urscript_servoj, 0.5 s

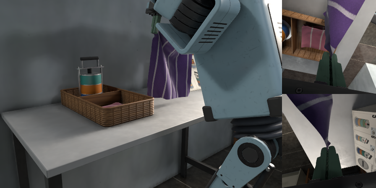R joints 148 40 -105 122 120 -95 -9, 349 -187 341, -1 -19 -98, 100 -7 0, 2. L joints 148 19 -102 111 124 -94 -7, 350 80 354, 1 24 -97, -100 2 -1, 2. Torso joints 469. Base. Camera -365 800 304, 73 -65 -22, -67 -74 0
servoj([2.5900, 0.6911, -1.8335, 2.1318, 2.0920, -1.6611, -0.1594]) # right
rq_move(251) # right
servoj([2.5869, 0.3304, -1.7803, 1.9303, 2.1690, -1.6355, -0.1208]) # left
rq_move(251) # left
set_torso([0.469])
set_base([0.000, 0.000, 0.0000])

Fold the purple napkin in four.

servoj([2.6105, 0.6687, -1.8261, 2.1459, 2.1084, -1.7139, -0.1686]) # right
rq_move(255) # right
servoj([2.5815, 0.3254, -1.7815, 1.9560, 2.1724, -1.6206, -0.0893]) # left
rq_move(255) # left
